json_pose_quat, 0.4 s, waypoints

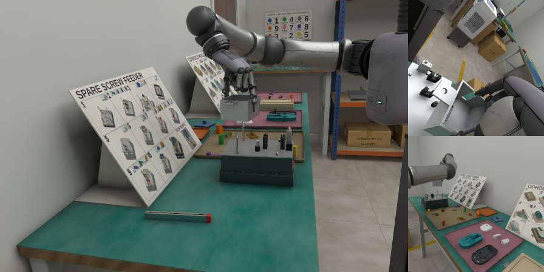R 478 32 211, 0 0 -100, -68 73 0, 46, tips 12 0 105, 13 80 106, 5 38 53, -8 35 47. Base. Camera 614 802 369, -6 -95 -30, -99 8 -6
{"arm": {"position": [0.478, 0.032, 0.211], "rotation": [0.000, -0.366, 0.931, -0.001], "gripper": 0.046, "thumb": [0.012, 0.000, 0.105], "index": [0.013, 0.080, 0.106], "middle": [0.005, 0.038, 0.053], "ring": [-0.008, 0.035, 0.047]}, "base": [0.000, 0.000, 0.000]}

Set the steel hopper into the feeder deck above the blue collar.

{"arm": {"position": [0.476, -0.004, 0.159], "rotation": [-0.002, -0.476, 0.880, -0.001], "gripper": 0.031, "thumb": [0.013, 0.019, 0.105], "index": [0.013, 0.063, 0.107], "ring": [-0.008, 0.035, 0.048]}, "base": [0.000, 0.001, -0.001]}
